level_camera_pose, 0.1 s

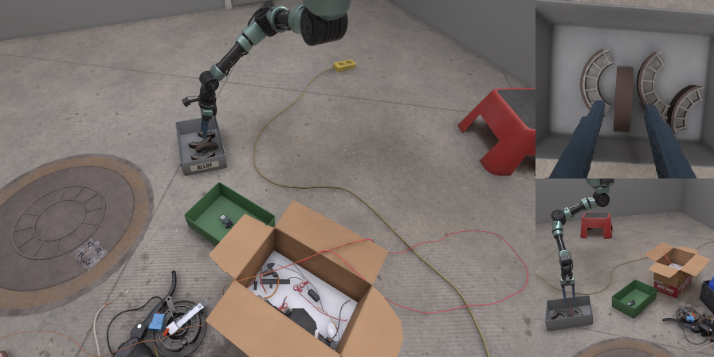R -276 847 952, -24 97 -5, -24 -1 97, 41. Camera 967, 0 77 63, 100 0 0
R431712488476597495476499597041

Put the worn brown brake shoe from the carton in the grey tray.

R433700488477597494476500597050
